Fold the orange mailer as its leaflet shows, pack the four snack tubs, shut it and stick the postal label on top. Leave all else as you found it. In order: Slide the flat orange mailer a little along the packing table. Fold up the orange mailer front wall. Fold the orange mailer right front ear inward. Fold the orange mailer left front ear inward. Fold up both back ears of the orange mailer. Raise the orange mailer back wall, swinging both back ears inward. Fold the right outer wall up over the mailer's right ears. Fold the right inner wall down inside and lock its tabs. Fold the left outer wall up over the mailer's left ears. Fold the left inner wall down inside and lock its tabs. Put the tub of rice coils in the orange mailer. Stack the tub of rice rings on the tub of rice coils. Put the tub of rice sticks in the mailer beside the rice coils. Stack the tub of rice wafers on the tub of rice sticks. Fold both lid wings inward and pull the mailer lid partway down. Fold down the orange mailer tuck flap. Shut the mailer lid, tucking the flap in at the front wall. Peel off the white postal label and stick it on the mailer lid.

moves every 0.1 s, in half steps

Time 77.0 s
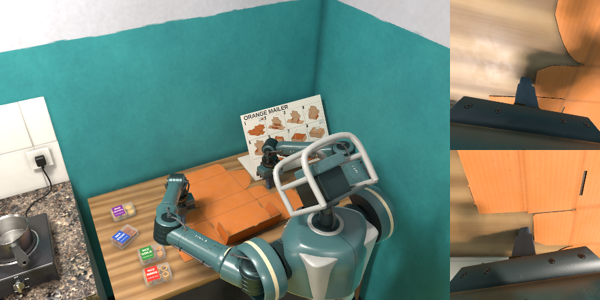C536 R538811613500600500420500441000e605743581 L448812562500600500593501536000e447742489

R484500491 L514500508
R486500492 L513500507
L509500504
hold
R495500498
hold
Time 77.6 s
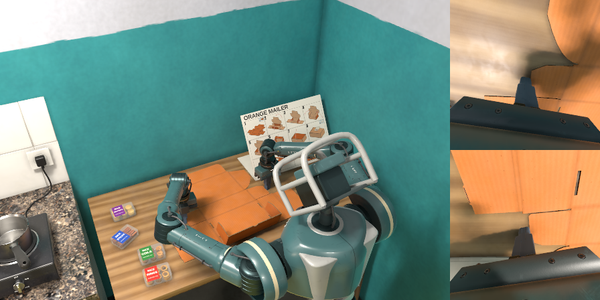C536 R536811613501600500419501441000e603743581 L449812563499600500593501536000e448742489

hold
R494496497505500504500e509490500 L506498503505502502500
R493494495511500508500e516484500 L506494503512502505500e489482481
R490492494518500513500 L506492503519500510500
R492492493523502517500 L509492504525498512500
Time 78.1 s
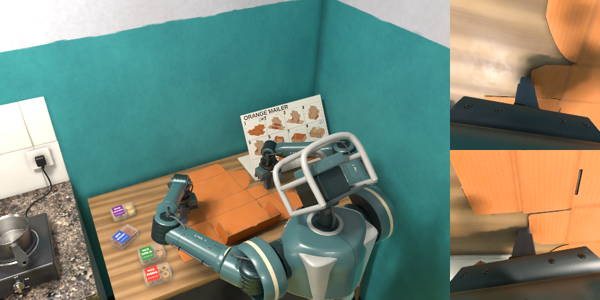C536 R536810613498600506419502442000e607741581 L449811563496600505593502536000e446739486

R492492493519506519500 L511494503526494506500
R491496491511510519500 L509496504522490499500
R491498491505510518500 L509498504519488497500
R492498493505510518500 L509498504518488495500
R492496493499512519500 L509498504517488489500
